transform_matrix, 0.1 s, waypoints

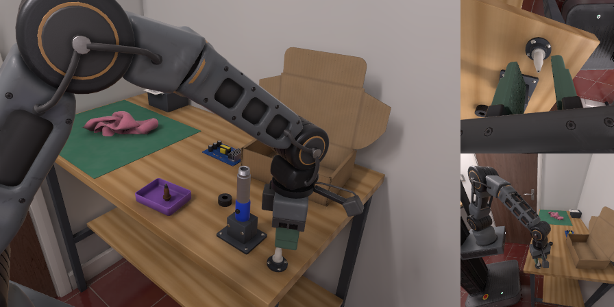R 409 -312 80, 0 0 -100, -99 -16 0, 32. Camera -78 -387 510, 82 31 -48, 36 -93 1
matrix: 0.155 -0.988 0.003 0.409 -0.988 -0.155 -0.003 -0.312 0.004 -0.002 -1.000 0.080; gripper: 0.032

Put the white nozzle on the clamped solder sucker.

matrix: 0.154 -0.988 0.005 0.409 -0.988 -0.154 -0.004 -0.310 0.005 -0.004 -1.000 0.073
